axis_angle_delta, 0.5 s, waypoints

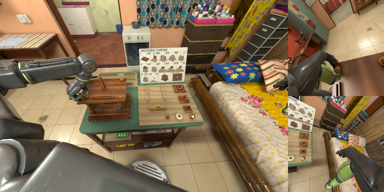R 409 -320 1182, 0 0 -100, 96 -26 0, 96, tips 15 -12 123, 21 106 124, 4 106 125, -13 107 122, -28 104 102. L 326 463 980, 0 0 -100, 69 -73 0, 20, tips 15 -28 124, 24 -63 125, 7 -63 125, -10 -40 65, -21 -39 59. Base. Head 18 50. Camera 95 24 1418, 61 20 -77, 31 -95 0

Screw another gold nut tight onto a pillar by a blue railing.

right position: 0.0 0.0 0.0
left position: 0.0 -0.1 0.0; rotation: 0.01 -0.01 -1.00 26.0; gripper: 0.3; thumb: 0.1 -1.7 -0.5; index: -0.2 1.0 -0.3; middle: -0.1 0.8 -0.3; ring: 0.0 0.0 -0.6; little: 0.1 -0.1 -0.4
base: 0.0 0.0 0.0
